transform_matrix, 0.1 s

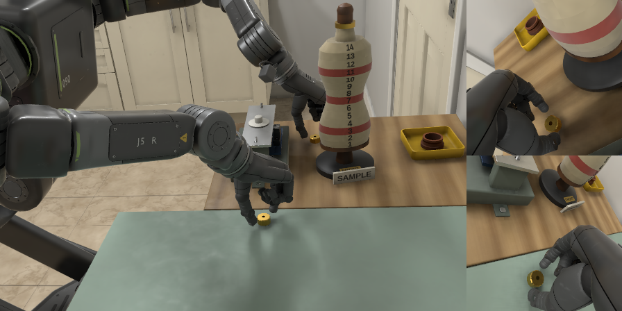R 482 -225 23, 0 0 -100, 71 70 0, 18, tips 15 23 125, 15 69 125, 7 44 74, -10 40 67, -22 39 60. L 576 62 24, 0 1 -100, -100 0 0, 18, tips 15 -24 125, 16 -70 125, 6 -44 74, -10 -40 66, -21 -39 60. Base. Camera 559 -919 518, -15 86 -48, 99 11 -10
right matrix: -0.700 0.715 -0.002 0.482 0.715 0.700 0.000 -0.225 0.001 -0.001 -1.000 0.023; gripper: 0.018; thumb: 0.015 0.023 0.125; index: 0.015 0.069 0.125; middle: 0.007 0.044 0.074; ring: -0.010 0.040 0.067; little: -0.022 0.039 0.060
left matrix: -0.004 -1.000 0.001 0.576 -1.000 0.004 0.007 0.062 -0.007 -0.001 -1.000 0.024; gripper: 0.018; thumb: 0.015 -0.024 0.125; index: 0.016 -0.070 0.125; middle: 0.006 -0.044 0.074; ring: -0.010 -0.040 0.066; little: -0.021 -0.039 0.060
base: 0.000 0.000 0.000

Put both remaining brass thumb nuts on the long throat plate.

right matrix: -0.700 0.714 -0.001 0.482 0.714 0.700 0.000 -0.225 0.001 -0.001 -1.000 0.014; gripper: 0.009; thumb: 0.015 0.030 0.125; index: 0.015 0.064 0.125; ring: -0.011 0.040 0.066; little: -0.021 0.039 0.060
left matrix: -0.003 -1.000 0.002 0.576 -1.000 0.003 0.006 0.063 -0.006 -0.002 -1.000 0.016; gripper: 0.010; thumb: 0.015 -0.031 0.125; index: 0.016 -0.065 0.125; middle: 0.006 -0.043 0.074; little: -0.021 -0.039 0.059
